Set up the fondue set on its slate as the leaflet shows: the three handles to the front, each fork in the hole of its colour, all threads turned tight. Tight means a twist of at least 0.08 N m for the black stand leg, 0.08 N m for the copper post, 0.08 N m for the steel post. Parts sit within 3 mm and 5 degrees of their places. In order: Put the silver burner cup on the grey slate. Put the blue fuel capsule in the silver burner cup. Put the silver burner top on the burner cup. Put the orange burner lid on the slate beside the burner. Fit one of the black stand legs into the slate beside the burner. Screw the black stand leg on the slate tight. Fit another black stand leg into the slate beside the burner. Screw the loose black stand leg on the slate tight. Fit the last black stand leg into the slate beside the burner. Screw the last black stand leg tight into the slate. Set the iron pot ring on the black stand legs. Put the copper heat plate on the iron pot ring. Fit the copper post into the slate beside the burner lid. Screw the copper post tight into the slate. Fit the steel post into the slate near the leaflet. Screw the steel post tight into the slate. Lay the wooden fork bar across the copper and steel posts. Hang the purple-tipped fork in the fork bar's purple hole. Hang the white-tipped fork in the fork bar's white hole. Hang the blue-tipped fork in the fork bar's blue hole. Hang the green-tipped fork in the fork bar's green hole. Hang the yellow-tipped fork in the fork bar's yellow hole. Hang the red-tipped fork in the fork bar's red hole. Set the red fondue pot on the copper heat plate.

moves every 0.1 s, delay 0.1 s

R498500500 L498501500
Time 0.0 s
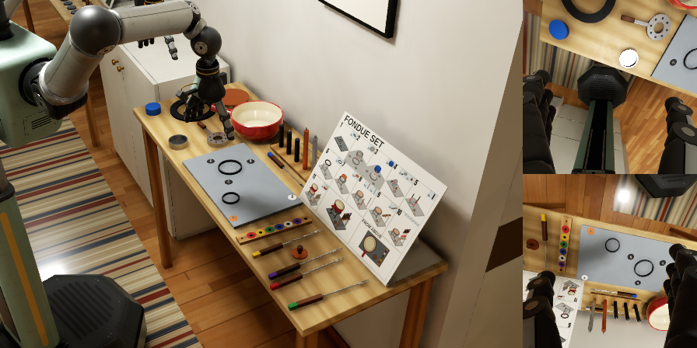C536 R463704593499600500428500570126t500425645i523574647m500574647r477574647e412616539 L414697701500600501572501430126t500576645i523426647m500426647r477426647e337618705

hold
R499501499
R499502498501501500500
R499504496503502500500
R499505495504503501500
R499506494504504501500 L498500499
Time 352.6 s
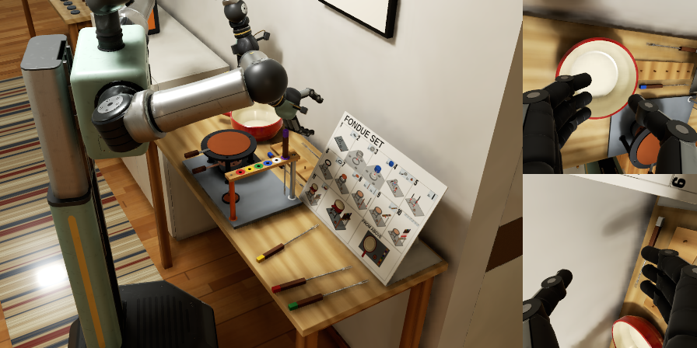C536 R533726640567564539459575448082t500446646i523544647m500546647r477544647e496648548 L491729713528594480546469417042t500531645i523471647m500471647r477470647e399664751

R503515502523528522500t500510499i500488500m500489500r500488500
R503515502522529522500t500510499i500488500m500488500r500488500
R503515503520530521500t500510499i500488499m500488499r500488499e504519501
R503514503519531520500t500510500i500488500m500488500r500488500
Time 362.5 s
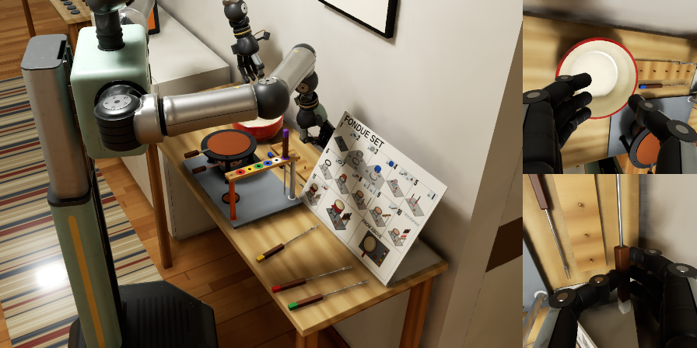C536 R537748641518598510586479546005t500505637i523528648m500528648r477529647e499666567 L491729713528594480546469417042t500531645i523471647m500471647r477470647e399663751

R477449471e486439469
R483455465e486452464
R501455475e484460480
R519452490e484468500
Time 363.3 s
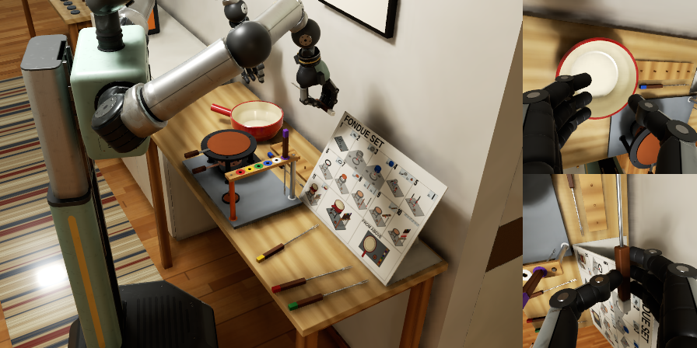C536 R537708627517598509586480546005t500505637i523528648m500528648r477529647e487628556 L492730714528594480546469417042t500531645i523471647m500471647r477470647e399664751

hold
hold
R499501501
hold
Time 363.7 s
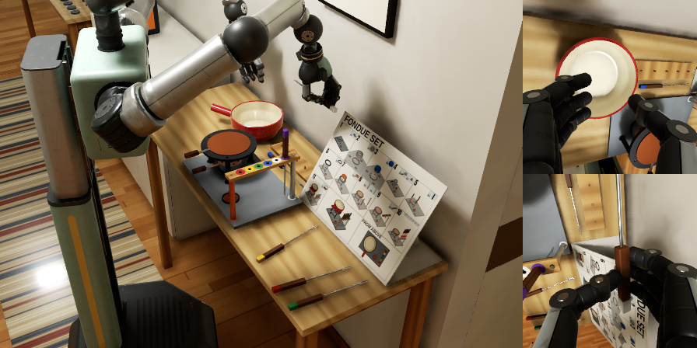C536 R537707627517598510586480546005t500505637i523528648m500528648r477529647e486627556 L491729713529594480546469417042t500531645i523471647m500471647r477470647e399664751

B499497500
B496489500
B491478500
B486466500
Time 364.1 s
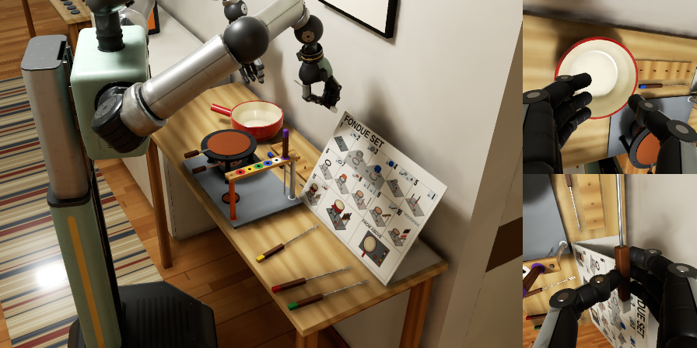C536 R537707626517598509586480546005t500505637i523528648m500528648r477529647e485627555 L491730712528594480546468417042t500531645i523471647m500471647r477470647e398664749

B482456500
B479448500
B477444500
B477442500
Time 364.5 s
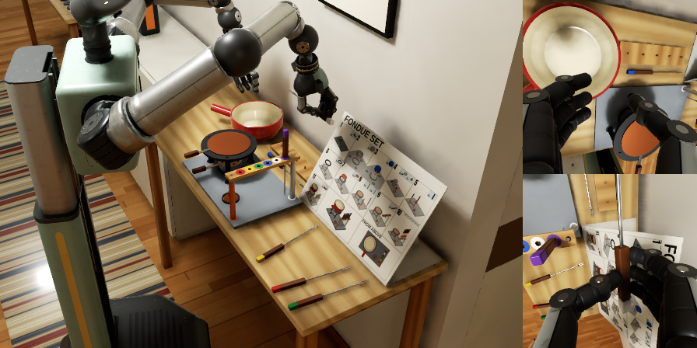C536 R533706606518598509586480546005t500505637i523528648m500528648r477529647e481627535 L487729693529594480546469417042t500531645i523471647m500471647r477470647e394664730

B476441500
B477444500
B478448500
B482454500
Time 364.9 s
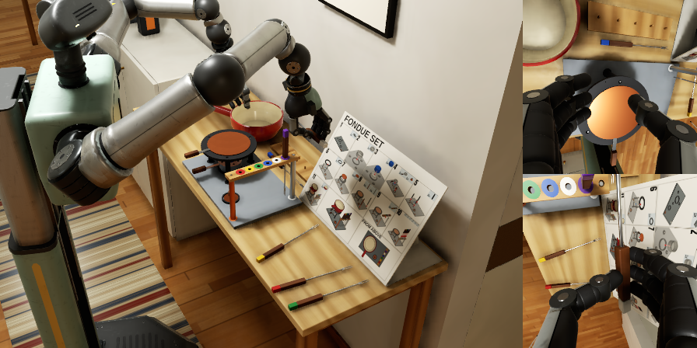C536 R526706578518598510586479546005t500505637i523528648m500528648r477529647e475628512 L480728664529594481546469417042t500531645i523471647m500471647r477470647e388664704

B485464500
B490475500
B494486500
hold
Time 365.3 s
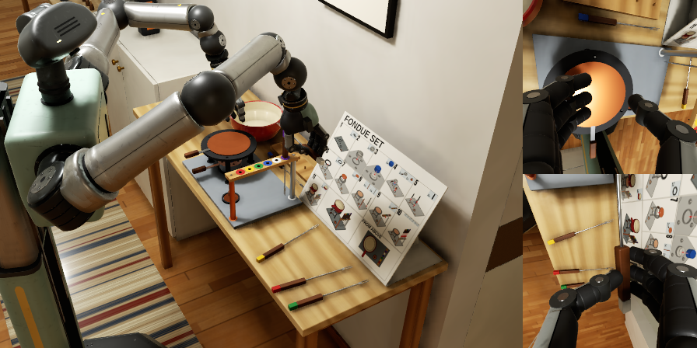C536 R523707562517598510586480546005t500505637i523528648m500528648r477529647e472628496 L477729648528594481546469417042t500531645i523471647m500471647r477470647e385664686

hold
hold
hold
hold
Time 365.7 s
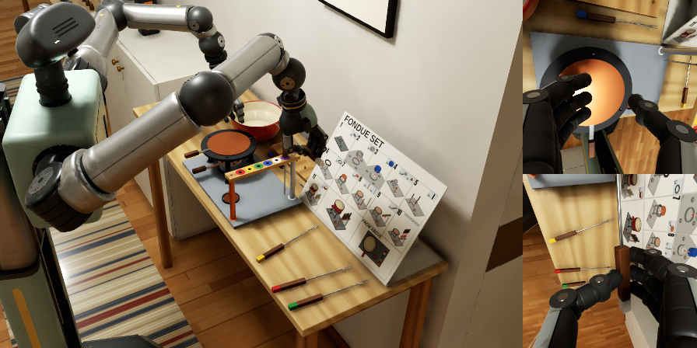C536 R523707562517598509586480546005t500505637i523528648m500528648r477529647e471628495 L477730649528594480547468417042t500531645i523471647m500471647r477470647e384664685

hold
hold
hold
hold
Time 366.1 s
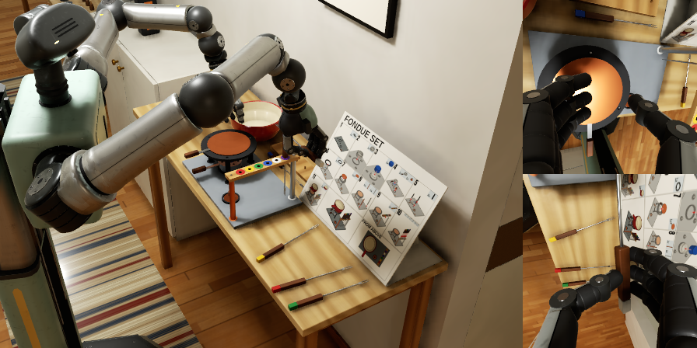C536 R523707561518598510586480546005t500505637i523528648m500528648r477529647e471628494 L477729647529594481546469417042t500531645i523471647m500471647r477470647e384664685

hold
R497514496497489499500
R495528492494476499500
R495533491491463498500
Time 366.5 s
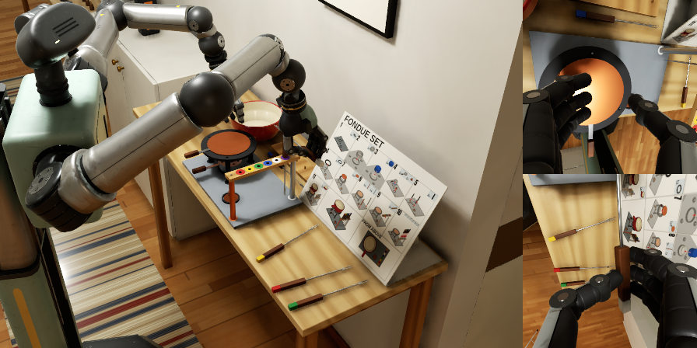C536 R522709561517598509583481552005t500505637i523528648m500528648r477529647e472628494 L477729648529594480546469417042t500531645i523471647m500471647r477470647e384664685

R496530493489453498500e501500492 L499501501
R495527495488448499500e499497497
R495524495488447500500e498497499
R496523495488447500500
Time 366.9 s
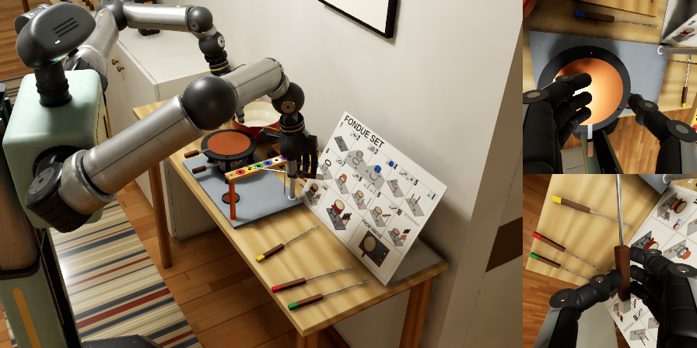C536 R521722556515599505532491594005t500505637i523528648m500528648r477529647e472629495 L477729647529594480546469417042t500531645i523471647m500471647r477470647e384664685

R497523494489447501500e503505498
R497524494490446502500e509512494
R497524493490446502500e510514492
R496524494490446503500e510516493
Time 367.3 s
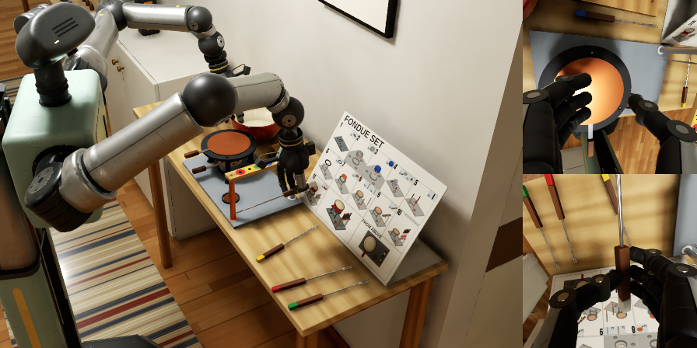C536 R519732553511599499454506589005t500505637i523528648m500528648r477529647e473631498 L477729648529594480546469417042t500531645i523471647m500471647r477470647e384664685

R495524495490446504500e509516495
R496524495491446504500e509516495
R496525494491446505500e509516495
R496525494492446506500e510518495
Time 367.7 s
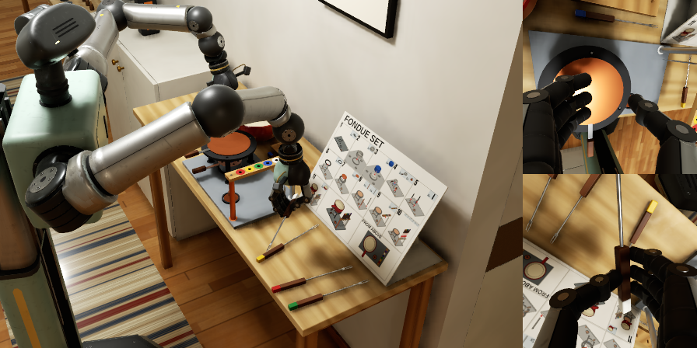C536 R518743550509599493404510526005t500505637i523528648m500528648r477529647e476638500 L477729647529594480546469417042t500531645i523471647m500471647r477470647e384664685

R497524494492446507500e510520494
R497524494492446508500e509521494
R496524494493447509500e508519495
R496524494494447509500e508519494
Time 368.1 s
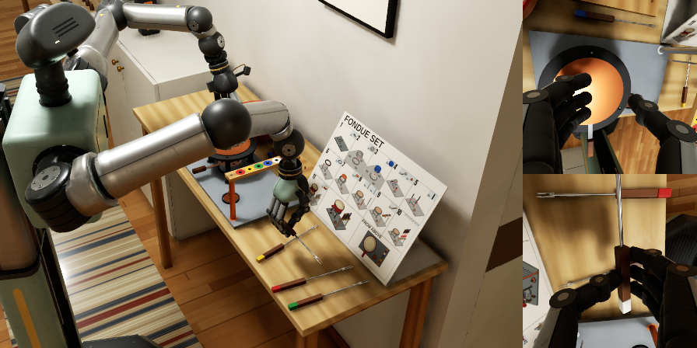C536 R517752547506599488410500456005t500505637i523528648m500528648r477529647e479647502 L477729647529594480546469417042t500531645i523471647m500471647r477470647e384664685

R496525494494447510500e507520496
R495530493494448510500e507523496
R495534492496453510500e507524494
R496533493497469507500e507524491
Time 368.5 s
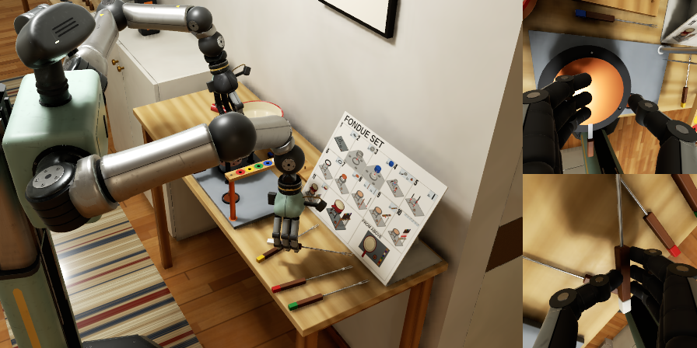C536 R515765544502598482479483404005t500505637i523528648m500528648r477529647e481656504 L477729647529594480546469417042t500531645i523471647m500471647r477470647e384664685

R497528495499486503500e506521490
R498517498500495501500e504512490
Re503505490
hold
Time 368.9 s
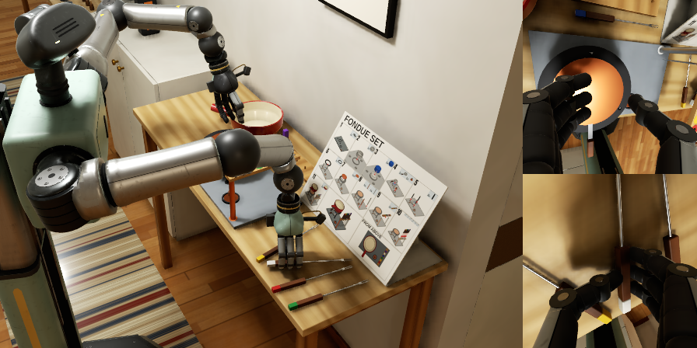C536 R514777541501598480510480403005t500505637i523528648m500528648r477529647e483664504 L477730647528594480546469417042t500531645i523471647m500471647r477470647e384664685

hold
hold
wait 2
R500500502
hold
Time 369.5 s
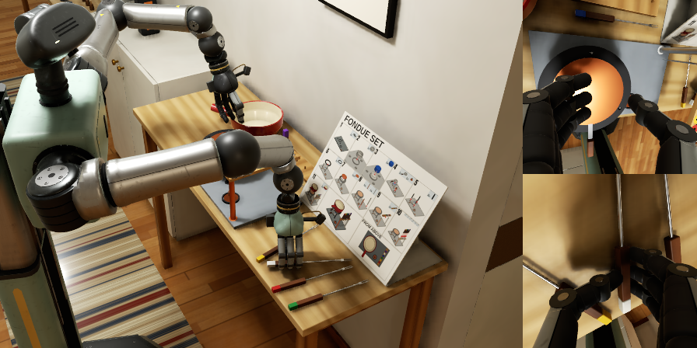C536 R514777541501598480510480403005t500505637i523528648m500528648r477529647e483665504 L477729647529594480546469417042t500531645i523471647m500471647r477470647e384664685

hold
hold
R499502501
R499504501
R500506501
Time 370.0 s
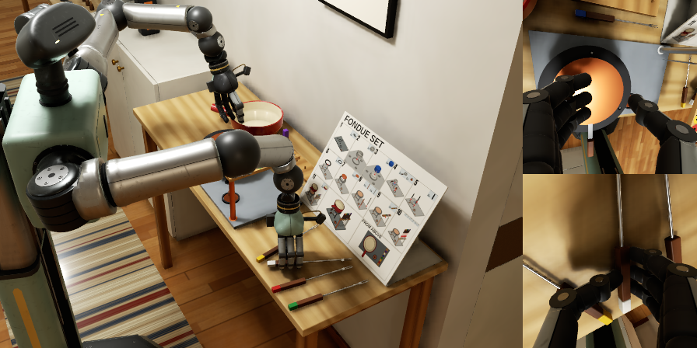C536 R514777541501598480510480402005t500505637i523528648m500528648r477529647e483665504 L477729647529594480546469417042t500531645i523471647m500471647r477470647e384664685

R500506501
R499500501t500500499i500494499
R499500500t500498500i500493499
Rt500496501
